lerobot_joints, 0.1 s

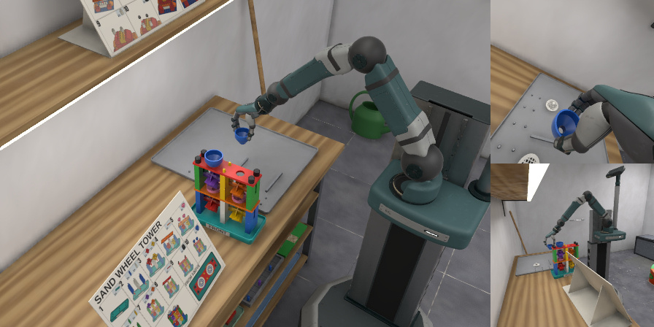R joints 90 35 103 5 15, 78 -611 196, 15 -3 -99, -21 -98 0, 52, tips 16 11 124, 21 78 125, 4 78 125. Torso joints 674. Base. Camera 1272 234 1332, -62 -43 -66, -59 81 3
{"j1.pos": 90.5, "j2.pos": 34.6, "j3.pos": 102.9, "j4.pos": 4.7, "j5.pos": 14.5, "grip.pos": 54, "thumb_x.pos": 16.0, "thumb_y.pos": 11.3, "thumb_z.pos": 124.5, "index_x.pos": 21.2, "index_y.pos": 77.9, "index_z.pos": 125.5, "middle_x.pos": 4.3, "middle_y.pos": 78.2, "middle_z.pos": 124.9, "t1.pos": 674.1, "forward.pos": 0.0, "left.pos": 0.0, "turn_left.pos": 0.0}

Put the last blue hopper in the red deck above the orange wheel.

{"j1.pos": 86.0, "j2.pos": 29.3, "j3.pos": 106.7, "j4.pos": 6.1, "j5.pos": 14.5, "grip.pos": 39, "thumb_x.pos": 17.1, "thumb_y.pos": 19.5, "thumb_z.pos": 124.3, "index_x.pos": 21.4, "index_y.pos": 72.5, "index_z.pos": 124.4, "middle_x.pos": 4.4, "middle_y.pos": 75.9, "middle_z.pos": 124.4, "t1.pos": 674.1, "forward.pos": 0.2, "left.pos": 0.0, "turn_left.pos": 0.0}
